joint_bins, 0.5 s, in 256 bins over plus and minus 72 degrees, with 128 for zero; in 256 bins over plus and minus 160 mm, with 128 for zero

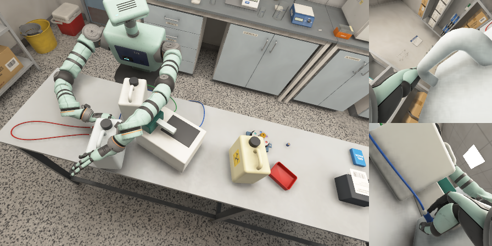R joints 81 29 -40 72 132 -69 -48, 592 79 51, 12 56 -82, -24 82 53, 15, tips 13 20 104, 13 59 105, 5 37 62. L joints 113 37 -82 28 143 -53 -23, 806 123 140, 31 -20 -93, -70 61 -36, 25, tips 47 -87 62, 23 -121 81, 4 -129 86. Torso joints 145. Base. Camera 976 422 853, -53 -3 -85, -22 97 11

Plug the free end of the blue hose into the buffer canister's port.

128 128 128 128 128 128 128 33 129 132 128 128 124 128 128 128 128 128 130 127 132 127 130 129 78 128 128 128 128 128 128 128 128 128 128 128 128 128
